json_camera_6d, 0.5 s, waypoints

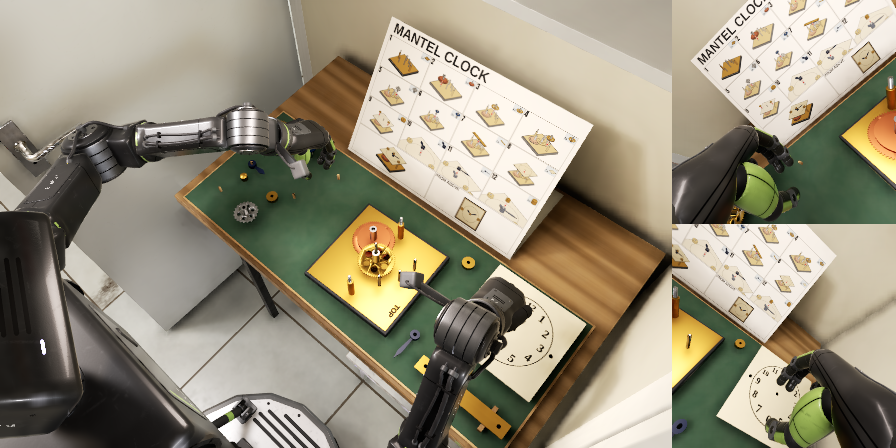R 236 151 900, 8 50 86, 68 -66 32, 42, tips 15 18 124, 24 75 125, 6 75 125, -10 40 66, -21 39 60. L -40 -110 1098, 8 49 87, -73 62 -28, 25, tips 15 -27 124, 24 -67 125, 6 -67 126, -10 -41 66, -21 -40 59. Base. Camera 1007, -8 -49 -87
{"right": {"position": [0.236, 0.151, 0.900], "rotation": [-0.732, -0.557, 0.393, 0.677, -0.664, 0.319], "gripper": 0.042, "thumb": [0.015, 0.018, 0.124], "index": [0.024, 0.075, 0.125], "middle": [0.006, 0.075, 0.125], "ring": [-0.010, 0.040, 0.066], "little": [-0.021, 0.039, 0.060]}, "left": {"position": [-0.040, -0.110, 1.098], "rotation": [0.676, 0.615, -0.405, -0.733, 0.619, -0.282], "gripper": 0.025, "thumb": [0.015, -0.027, 0.124], "index": [0.024, -0.067, 0.125], "middle": [0.006, -0.067, 0.126], "ring": [-0.010, -0.041, 0.066], "little": [-0.021, -0.040, 0.059]}, "base": [0.000, 0.000, 0.000]}

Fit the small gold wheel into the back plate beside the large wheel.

{"right": {"position": [0.236, 0.150, 0.901], "rotation": [-0.732, -0.557, 0.393, 0.677, -0.664, 0.318], "gripper": 0.042, "thumb": [0.015, 0.018, 0.124], "index": [0.024, 0.075, 0.125], "middle": [0.006, 0.075, 0.125], "ring": [-0.010, 0.040, 0.065], "little": [-0.021, 0.039, 0.059]}, "left": {"position": [-0.139, -0.232, 1.204], "rotation": [0.733, 0.564, -0.380, -0.676, 0.665, -0.318], "gripper": 0.025, "thumb": [0.015, -0.027, 0.124], "index": [0.024, -0.067, 0.125], "middle": [0.006, -0.067, 0.126], "ring": [-0.010, -0.041, 0.065], "little": [-0.021, -0.040, 0.059]}, "base": [0.000, 0.000, 0.000]}
